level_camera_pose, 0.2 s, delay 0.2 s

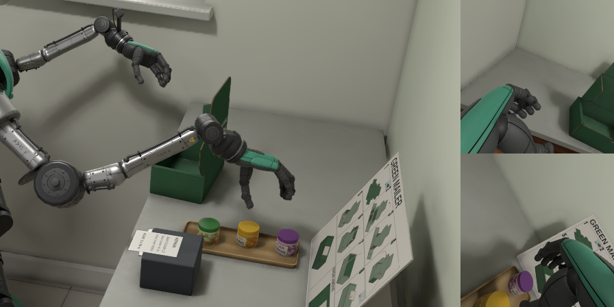R 176 851 1484, 28 95 -15, 91 -22 35, 67, tips 15 6 124, 21 88 126, 4 88 125, -13 88 122, -28 90 109. L -131 820 2042, 29 56 -77, -93 -1 -36, 56, tips 15 -12 124, 21 -82 125, 4 -83 125, -13 -83 122, -28 -84 109. Base. Camera 975, 5 45 89, 99 -11 0
R544713621528595485591478535067t500500500i500500500m500500500r500500500l500500500 L467705760529556423407499464056t500500500i500500500m500500500r500500500l500500500 B500500500

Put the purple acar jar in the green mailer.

R557722615524595482597477507068t500500501 Li500499501
